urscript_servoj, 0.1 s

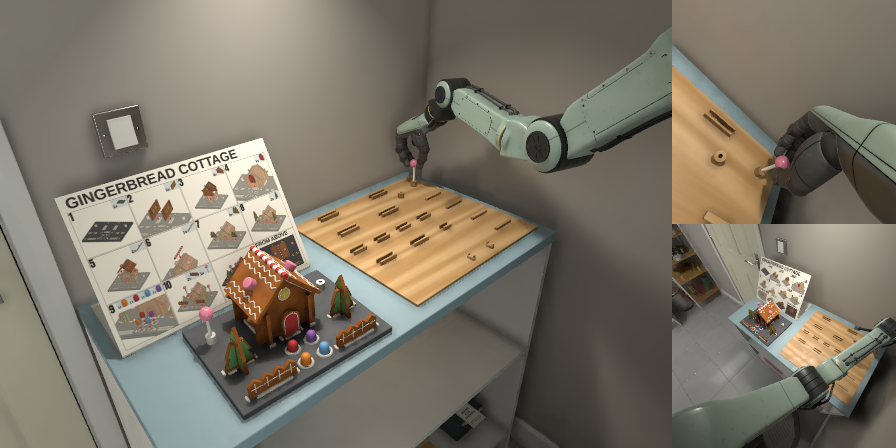R joints 1 40 58 4 -57 -23, 851 2 84, 11 -18 -98, 95 30 5, 17, tips 19 37 148, 31 72 150, 8 74 150, -13 49 71. Torso joints 729. Camera -253 689 631, 80 -32 -50, -39 -92 -4
servoj([0.0213, 0.7014, 1.0063, 0.0675, -0.9871, -0.4080])
rq_move(218)
set_thumb([0.019, 0.037, 0.148])
set_index([0.031, 0.072, 0.150])
set_middle([0.008, 0.074, 0.150])
set_ring([-0.013, 0.049, 0.071])
set_torso([0.729])

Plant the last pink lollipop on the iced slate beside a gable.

servoj([0.0044, 0.6795, 1.1099, 0.0530, -1.0730, -0.3821])
rq_move(252)
set_thumb([0.020, 0.046, 0.146])
set_index([0.030, 0.068, 0.149])
set_middle([0.008, 0.070, 0.148])
set_ring([-0.013, 0.050, 0.068])
